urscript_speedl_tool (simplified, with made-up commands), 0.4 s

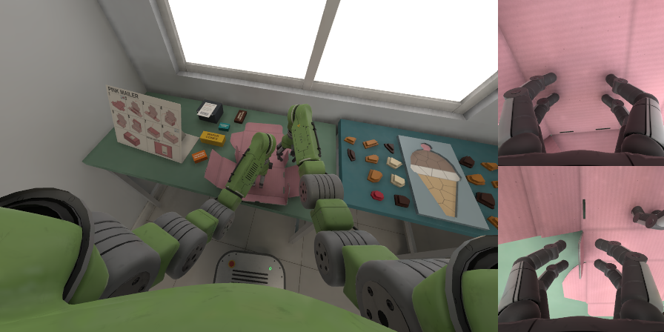R 191 698 492, 0 100 -5, -99 1 11, 43, tips 18 -29 146, 18 29 147, -18 29 147, -18 -29 146. L 54 745 405, 0 100 0, 27 0 96, 73, tips 19 45 147, 18 -45 146, -18 -44 147, -18 43 146. Base. Head 6 58. Camera 1562, 0 85 53, 100 0 0

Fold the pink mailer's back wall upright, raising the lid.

right: speedl(in_tool([-0.011, 0.000, 0.000, 0.00, 0.00, 0.00]), a=5)
right: rq_move(170)
right: set_thumb([0.000, 0.000, 0.000])
right: set_index([0.000, 0.000, 0.000])
right: set_middle([0.000, 0.000, 0.000])
right: set_ring([0.000, 0.000, 0.000])
left: speedl(in_tool([0.000, 0.000, 0.000, 0.00, 0.00, 0.00]), a=5)
left: rq_move(137)
left: set_thumb([0.000, 0.000, 0.000])
left: set_index([0.000, 0.003, 0.000])
left: set_middle([0.000, 0.000, 0.000])
left: set_ring([0.000, 0.000, 0.000])
set_base([0.000, 0.000, 0.000])
set_head([0.00, 0.00])
